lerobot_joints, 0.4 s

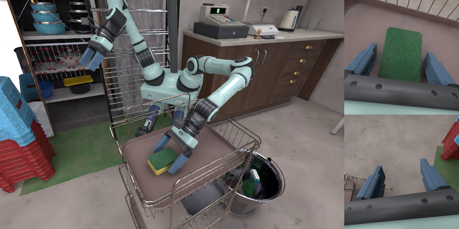R joints -34 -6 -5 114 108 -56 81, 381 -195 910, 65 -29 -71, -41 -91 0, 70. L joints 51 52 70 86 123 -27 -20, 542 211 683, 60 -44 -67, -59 -81 0, 92. Torso joints 113. Camera 903 351 1133, -79 -26 -56, -34 94 4
{"right_j1.pos": -34.3, "right_j2.pos": -6.5, "right_j3.pos": -4.6, "right_j4.pos": 114.5, "right_j5.pos": 107.6, "right_j6.pos": -56.1, "right_j7.pos": 80.9, "right_grip.pos": 75, "left_j1.pos": 50.8, "left_j2.pos": 51.7, "left_j3.pos": 69.5, "left_j4.pos": 85.6, "left_j5.pos": 122.5, "left_j6.pos": -27.2, "left_j7.pos": -20.4, "left_grip.pos": 98, "t1.pos": 113.0}

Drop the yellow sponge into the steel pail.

{"right_j1.pos": -34.3, "right_j2.pos": -6.5, "right_j3.pos": -4.6, "right_j4.pos": 114.4, "right_j5.pos": 107.6, "right_j6.pos": -56.1, "right_j7.pos": 80.9, "right_grip.pos": 75, "left_j1.pos": 50.8, "left_j2.pos": 51.7, "left_j3.pos": 69.6, "left_j4.pos": 85.6, "left_j5.pos": 122.5, "left_j6.pos": -27.2, "left_j7.pos": -20.4, "left_grip.pos": 47, "t1.pos": 113.0}
